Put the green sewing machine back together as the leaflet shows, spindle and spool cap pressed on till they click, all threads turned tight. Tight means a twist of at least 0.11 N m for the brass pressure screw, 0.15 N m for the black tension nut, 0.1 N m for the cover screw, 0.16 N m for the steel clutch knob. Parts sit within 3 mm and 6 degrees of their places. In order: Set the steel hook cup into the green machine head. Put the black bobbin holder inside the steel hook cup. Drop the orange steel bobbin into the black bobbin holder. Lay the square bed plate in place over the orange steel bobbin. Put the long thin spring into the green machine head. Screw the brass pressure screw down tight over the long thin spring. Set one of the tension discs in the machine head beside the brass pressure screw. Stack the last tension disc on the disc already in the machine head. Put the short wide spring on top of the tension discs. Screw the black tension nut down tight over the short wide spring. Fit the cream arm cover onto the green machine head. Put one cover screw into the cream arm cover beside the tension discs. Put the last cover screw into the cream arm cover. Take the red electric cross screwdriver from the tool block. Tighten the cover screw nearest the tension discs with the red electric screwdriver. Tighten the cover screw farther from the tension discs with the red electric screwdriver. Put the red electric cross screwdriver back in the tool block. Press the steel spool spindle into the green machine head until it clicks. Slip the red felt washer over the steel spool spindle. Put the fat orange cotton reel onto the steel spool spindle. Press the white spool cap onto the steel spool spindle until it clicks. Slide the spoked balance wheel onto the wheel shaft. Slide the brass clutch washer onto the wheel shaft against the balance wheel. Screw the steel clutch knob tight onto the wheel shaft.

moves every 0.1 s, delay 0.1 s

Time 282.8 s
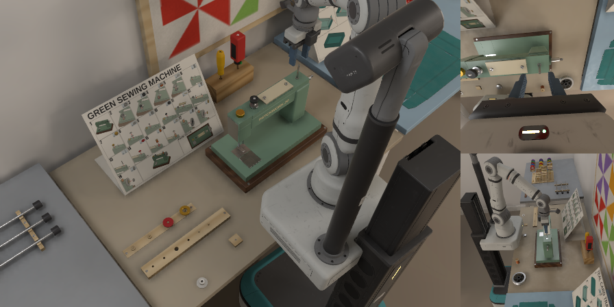C553 R556748528500600500575500566047e576645448

R456496462
R451502459
R450506457
R450509458
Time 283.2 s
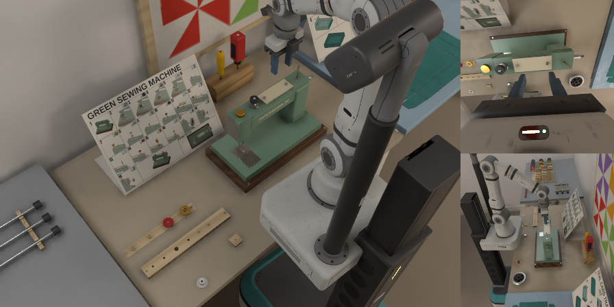C553 R540746514500600501575500566047e577644440

R450512458499500500500
R451515458
R451518458
R452520459
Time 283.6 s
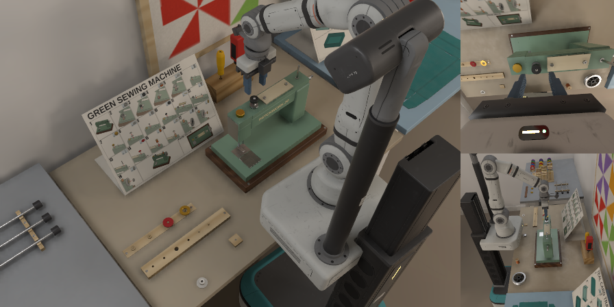C553 R520751497501600500575499566047e575644440

R452523460
R453526461
R454529462
R455532462
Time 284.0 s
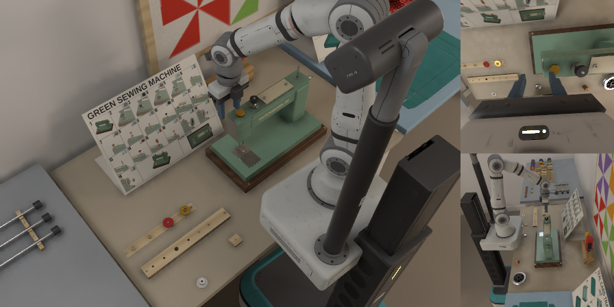C553 R501759480501600500575499566047e565646444

R456535463
R457537465500500501500
R459540466
R460542466
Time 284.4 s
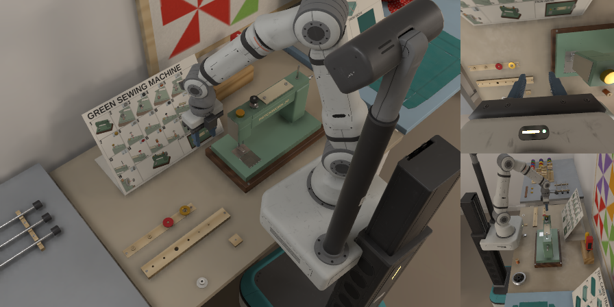C553 R483773466501600500575499566047e547650445

R461544467
R462545468
R463546469
R463547470
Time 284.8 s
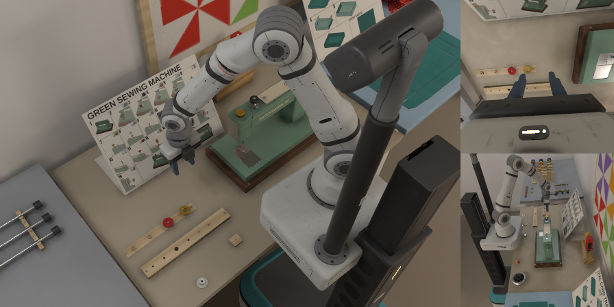C553 R467790452500600500575499566047e526660443

R464547471
R470541476
R477531481
R486520488
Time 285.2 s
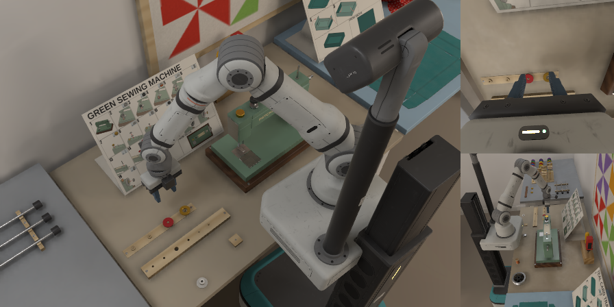C553 R453808440501600500575499566047e508675438

R492512493
R496505497
hold
hold
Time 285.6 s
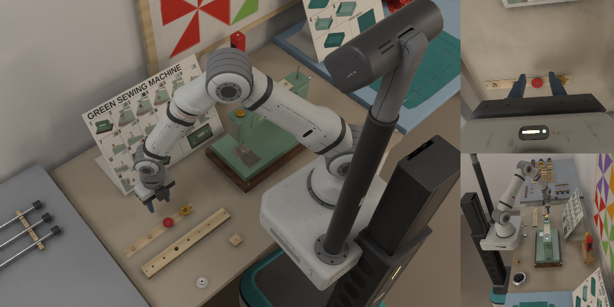C553 R449814437500600500575500566047e503680436

hold
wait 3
R503504496
R507509492
R511515486
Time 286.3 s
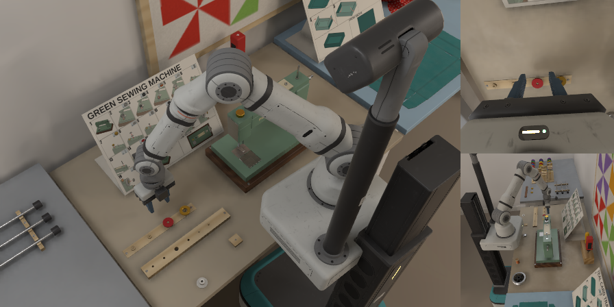C553 R449814436500600500576500566047e503680436

R513518482
R513519482
R511519487500500499500
R506514493
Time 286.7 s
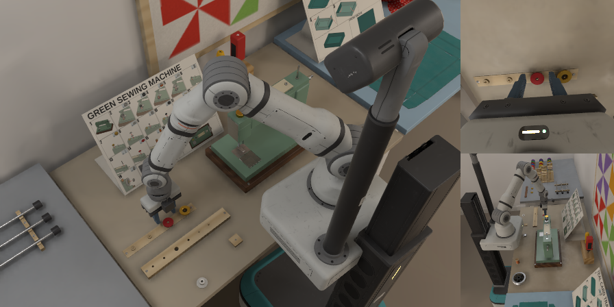C553 R454821430500600500576500566047e501682432

R502508497
hold
hold
hold
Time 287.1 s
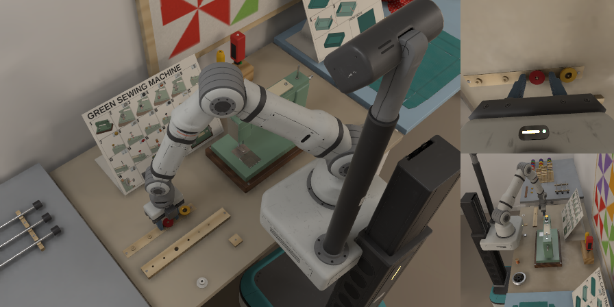C553 R456825428501600500576500566047e499685430

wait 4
R500500500500500500460
R500500500500500500460
R500500500500500500460
hold
R500500500500500500462
hold
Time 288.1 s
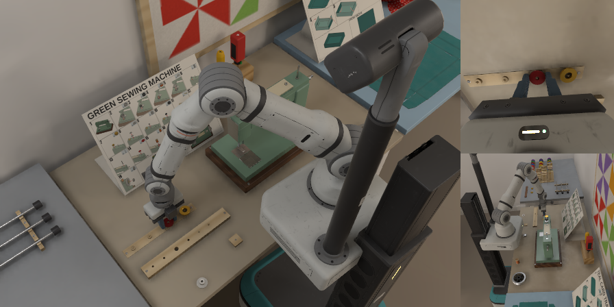C553 R456825428501600500576500566033e499685430

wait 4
R500490500
R501480501
R503472503
R507470507
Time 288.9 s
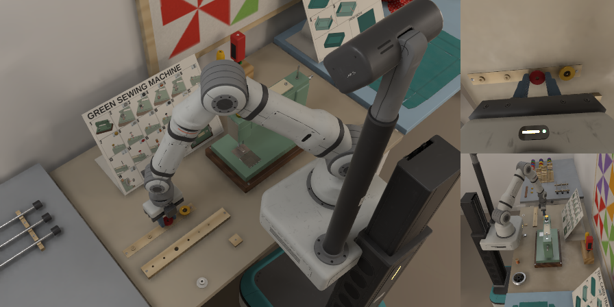C553 R456821428501600500576500566033e501682430

R514462515
R523455523
R529452529
R532454531
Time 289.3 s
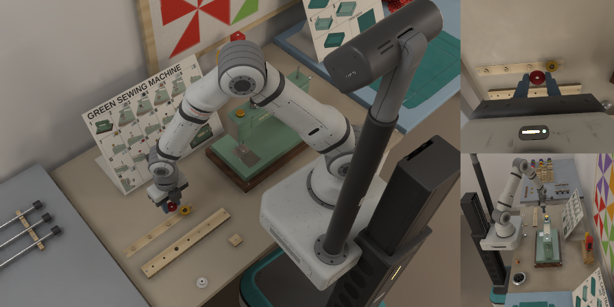C553 R461807434500600500575500566033e512670434

R534456533
R535457535
R536459536
R537461536
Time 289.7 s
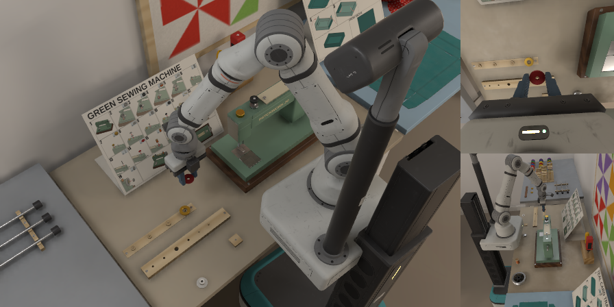C553 R475788447500600500575500566033e532657440

R537462537
R538463538
R538465539
R539467539
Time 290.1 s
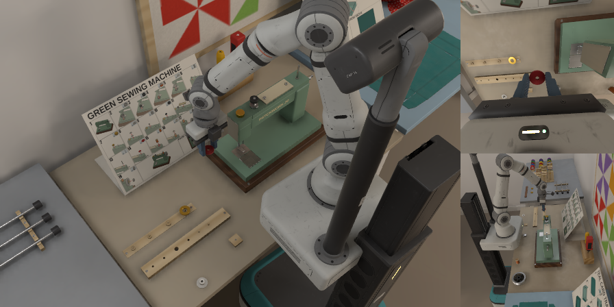C553 R490773462500600500576500566033e552648443

R540468540
R541469541
R541471542
R541472542
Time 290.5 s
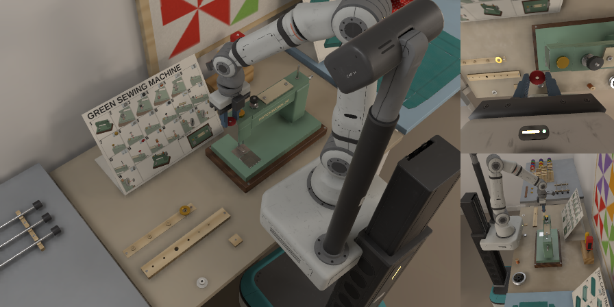C553 R506760478500600500575500566033e570645441

R542475543
R543477544
R543481545
R544484545
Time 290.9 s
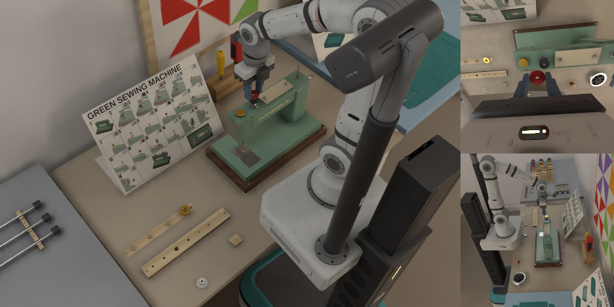C553 R523749495500600500575500566033e578644437

R545489545
R545494545500501500500
R545502545
R544509543
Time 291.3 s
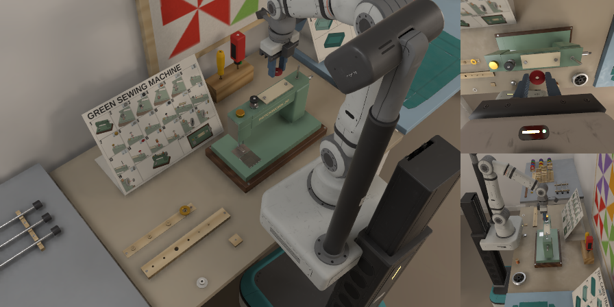C553 R541744513500600500576501565033e578644439

R537512536
R527512526
R517509517
R510507510
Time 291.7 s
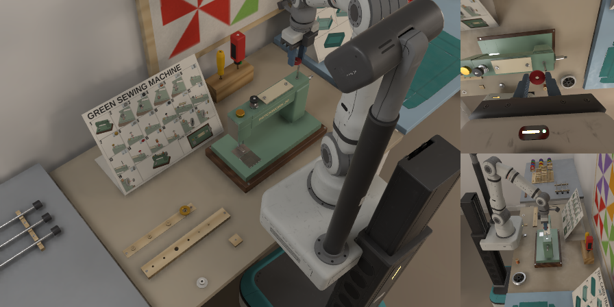C553 R556748527500600499576501565033e576645448

hold
hold
hold
hold
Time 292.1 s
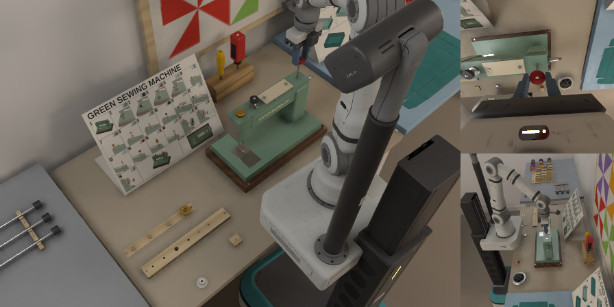C553 R558750529500600500576500565033e576646451

R500500501
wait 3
R500501500
R500503501
R500504501
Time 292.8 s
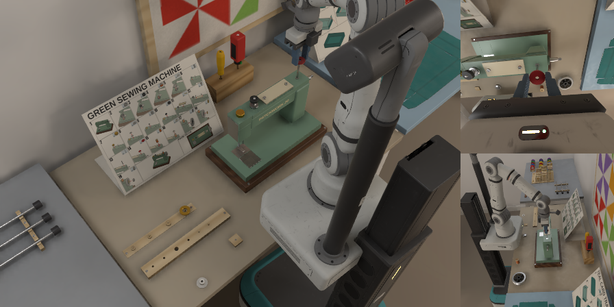C553 R558750529500600500576500565033e576646451

R500505500
R500506499
R500506500
R500506500
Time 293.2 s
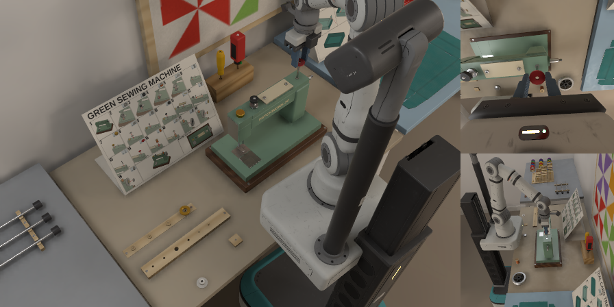C553 R558753530500600500576500565033e576646452

R500505500
R501504500
R500504500
R500505500
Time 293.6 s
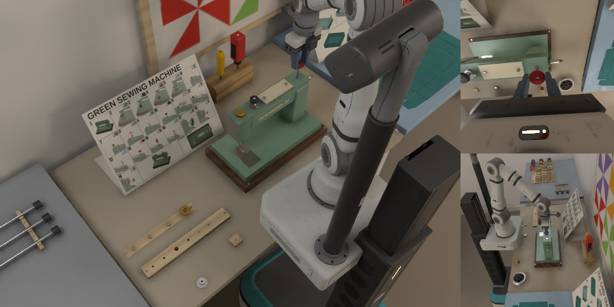C553 R558755530500600500576500565033e576646453

R500506500
R500506500
R500506500
R500506500
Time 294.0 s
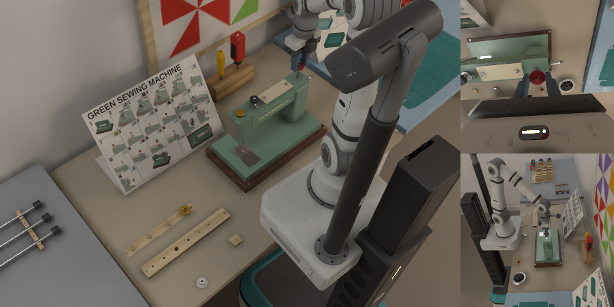C553 R558757530500600500576500565033e575646455

R500506500
R500506500
R500506499
R500506499
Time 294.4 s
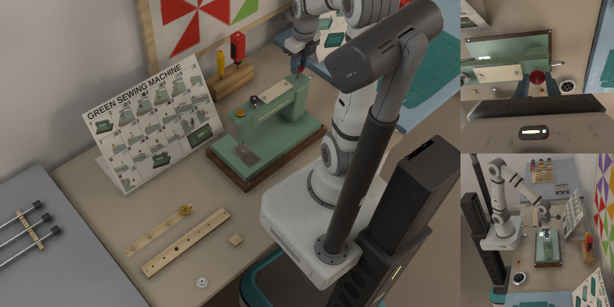C553 R558760530500600500576500565033e575647456

R500506500
R500506501
R500506500
R501506500
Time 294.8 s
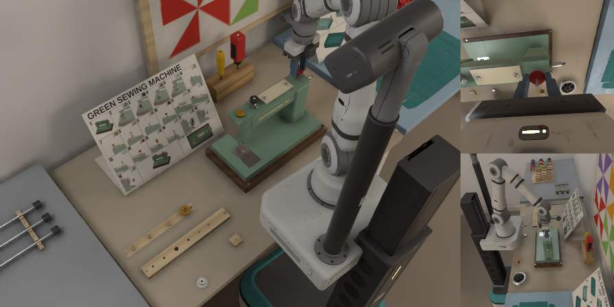C553 R558762530500600500576500565033e575647458

R501506500
R500506500
R500506500
R500506500
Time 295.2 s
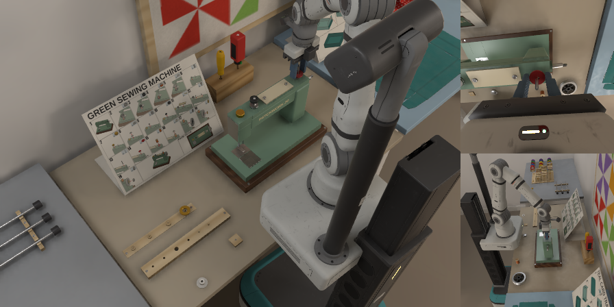C553 R558765530500600500576500565033e574647459

R500506499
R500505499
R500503500
R500502501
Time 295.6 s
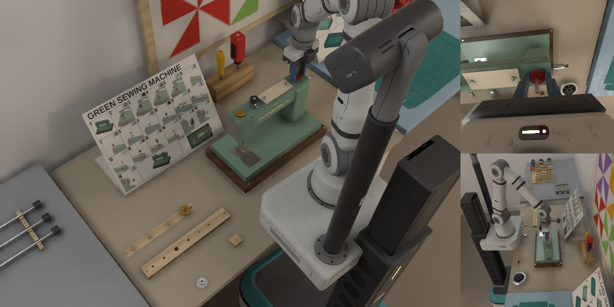C553 R558767529500600500576500565033e574648461

R500502501
hold
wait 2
R500500499500499500510
hold
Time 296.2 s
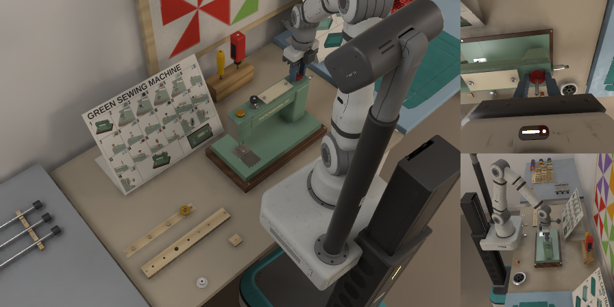C553 R558768530500600500576500565033e574648462

R500500500500500500500
hold
hold
hold
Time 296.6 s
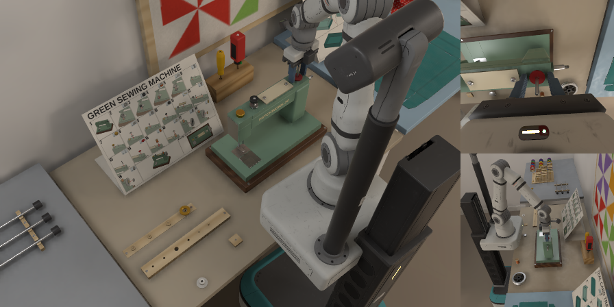C553 R558768530500600500576500565043e574648462

R500491500
R500481500
R500469500
R500463499
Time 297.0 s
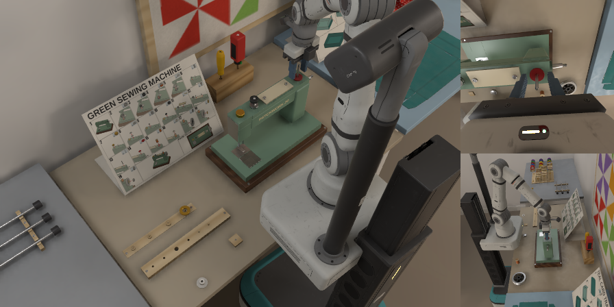C553 R558763530500600500576500565043e574647459

R500468500
R500480500
R500492501
hold
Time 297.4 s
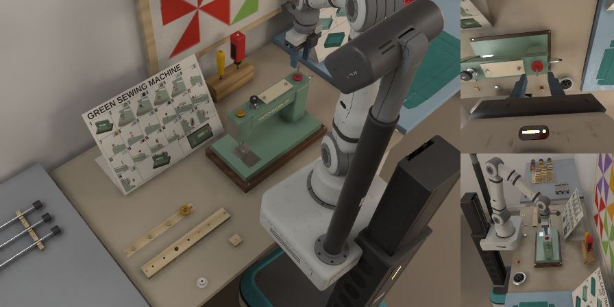C553 R558752530500600500576500565043e576646452

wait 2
B500500505
B500500514
B500500527
R499499499 B500500542
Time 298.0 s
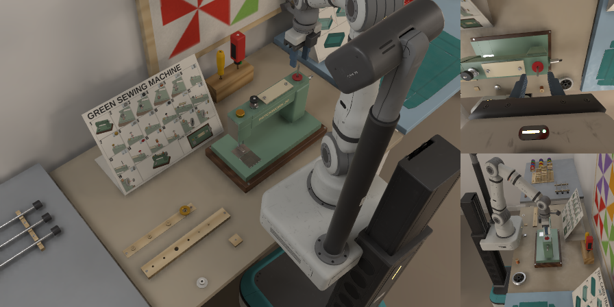C553 R557752529500600500575500566043e576646452

B500500556
B500501568
B500501580
R499501500 B501502593
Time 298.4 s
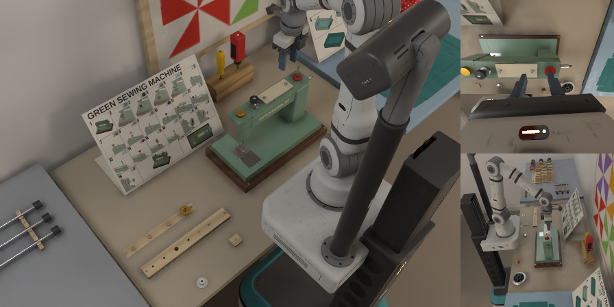C553 R547751525500600500568500573043e574646450

B501502604
B501502610
R500500500500499500500 B500503616
B501504621
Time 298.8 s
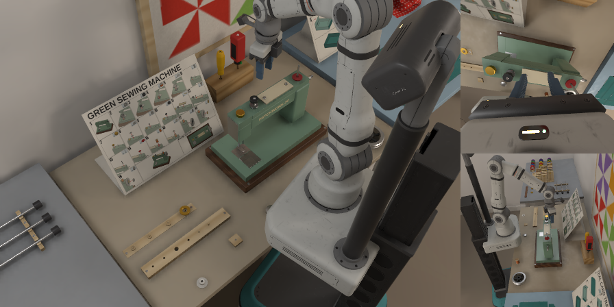C553 R528752516500600500552500585043e569646448

R498500499 B501505621
B499504622
B501507619
B503509611
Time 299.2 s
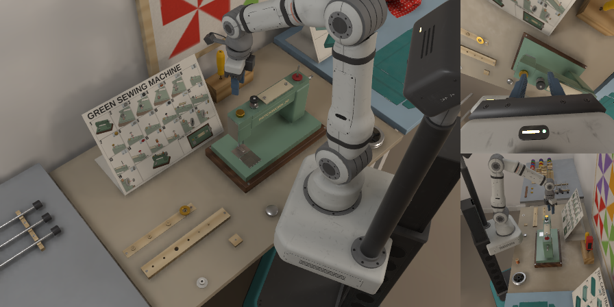C553 R508751498500600500528500596043e565646443

B500506603
B500507597
B501512581
B501511574
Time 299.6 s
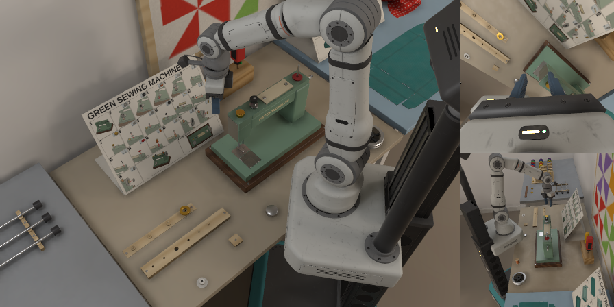C553 R493751479500600500506500600043e560646437

R502500502 B500510567
B502513554
B502513537
R498501500500501500500 B500512525
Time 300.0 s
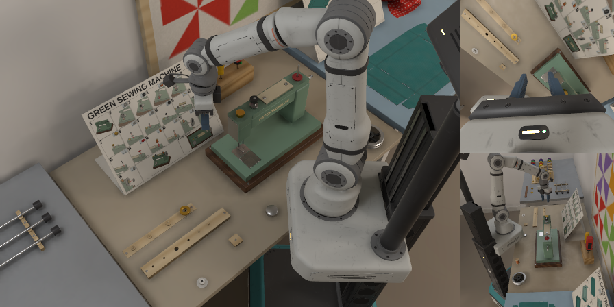C553 R485752465500600500493500600043e559646433

R503499504 B498513514
R500500501 B492513508
R500500500 B484513509
B475513512
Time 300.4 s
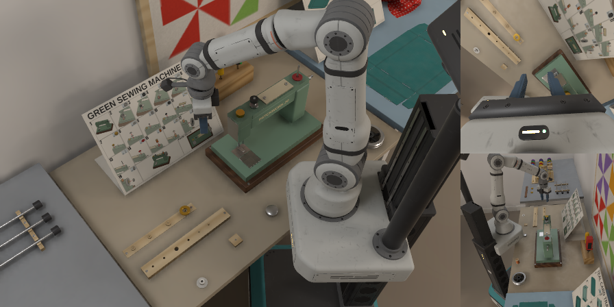C553 R486752464500600500492500600043e559646433

B467512518
R501499499 B460511522
R500500499 B454510525
B448509528
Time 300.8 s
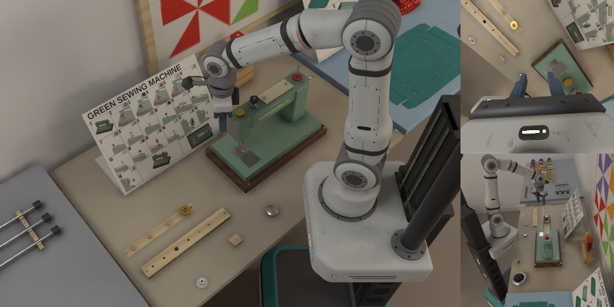C553 R501752465500600500493500600043e572646433

R501499499 B444507532
B442506535
B441505538
B440503540
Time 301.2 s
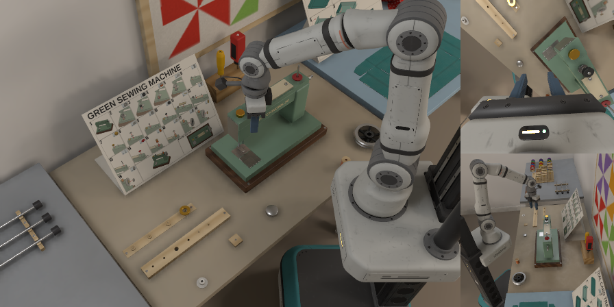C553 R522751465500600500492500600043e593646433

R501500500 B441502542
B444501541
B448500539
B452499536
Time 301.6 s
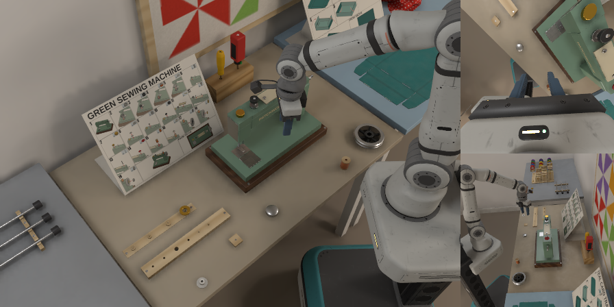C553 R544751462500600500490500599043e616646433

B459499533
B466498530
B474498527
B482498522
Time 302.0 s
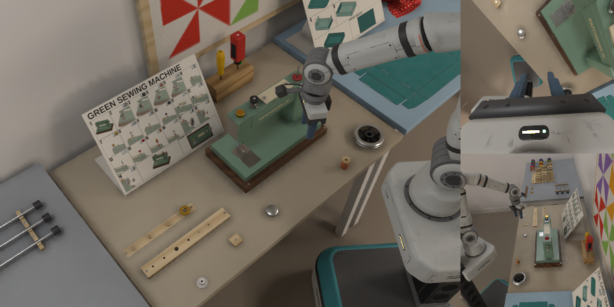C553 R558751459500600500486500599043e632646432

R500500501
hold
hold
hold
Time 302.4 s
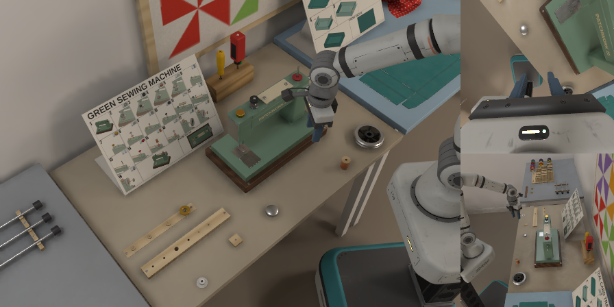C553 R560752457500600500484500599043e636646432

hold
hold
hold
hold
